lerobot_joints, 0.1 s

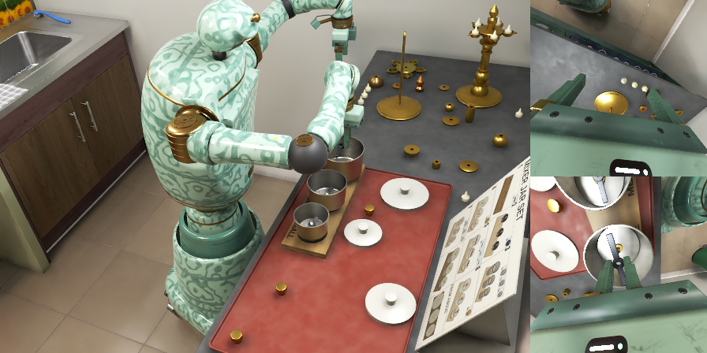R joints 106 15 -83 103 136 -120 49, 443 -10 138, 0 -1 -100, -99 17 0, 19. L joints 108 83 -73 123 155 -137 95, 385 384 187, 0 0 -100, 0 100 0, 110. Torso joints 231. Base. Camera 627 -1250 1061, -25 73 -63, 96 25 -9
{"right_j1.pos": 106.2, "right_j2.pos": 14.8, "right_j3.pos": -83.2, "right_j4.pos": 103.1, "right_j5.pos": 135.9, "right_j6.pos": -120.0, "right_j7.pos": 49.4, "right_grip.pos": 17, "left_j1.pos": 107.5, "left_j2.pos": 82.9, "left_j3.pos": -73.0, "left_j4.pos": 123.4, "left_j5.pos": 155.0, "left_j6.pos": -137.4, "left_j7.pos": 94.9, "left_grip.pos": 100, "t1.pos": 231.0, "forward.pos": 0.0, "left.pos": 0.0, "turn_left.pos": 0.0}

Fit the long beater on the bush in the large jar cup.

{"right_j1.pos": 105.1, "right_j2.pos": 14.5, "right_j3.pos": -83.5, "right_j4.pos": 102.9, "right_j5.pos": 134.5, "right_j6.pos": -119.6, "right_j7.pos": 49.1, "right_grip.pos": 0, "left_j1.pos": 107.5, "left_j2.pos": 82.8, "left_j3.pos": -73.0, "left_j4.pos": 123.3, "left_j5.pos": 155.0, "left_j6.pos": -137.4, "left_j7.pos": 94.8, "left_grip.pos": 100, "t1.pos": 231.0, "forward.pos": -0.1, "left.pos": -0.1, "turn_left.pos": 0.0}
